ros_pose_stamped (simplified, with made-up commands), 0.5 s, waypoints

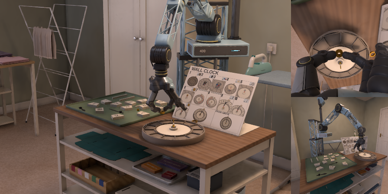R 733 -365 100, -2 4 -100, -41 91 4, 16, tips 0 -21 158, 30 111 167, 0 18 161, -30 111 168. Base. Camera 2711 -592 708, -96 7 -26, 7 100 0
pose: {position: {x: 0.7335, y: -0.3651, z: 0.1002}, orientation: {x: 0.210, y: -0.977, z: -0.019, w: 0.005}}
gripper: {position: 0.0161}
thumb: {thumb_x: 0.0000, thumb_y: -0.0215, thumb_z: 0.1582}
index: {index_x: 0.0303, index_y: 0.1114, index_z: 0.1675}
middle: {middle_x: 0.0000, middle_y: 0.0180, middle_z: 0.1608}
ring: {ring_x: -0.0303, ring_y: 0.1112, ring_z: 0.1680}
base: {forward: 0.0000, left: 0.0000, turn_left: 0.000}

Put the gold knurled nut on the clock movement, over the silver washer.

pose: {position: {x: 0.8088, y: -0.3191, z: 0.0955}, orientation: {x: 0.293, y: -0.956, z: -0.018, w: 0.002}}
gripper: {position: 0.0013}
thumb: {thumb_x: 0.0000, thumb_y: -0.0190, thumb_z: 0.1572}
index: {index_x: 0.0303, index_y: 0.1113, index_z: 0.1675}
middle: {middle_x: 0.0000, middle_y: 0.0153, middle_z: 0.1594}
ring: {ring_x: -0.0303, ring_y: 0.1168, ring_z: 0.1631}
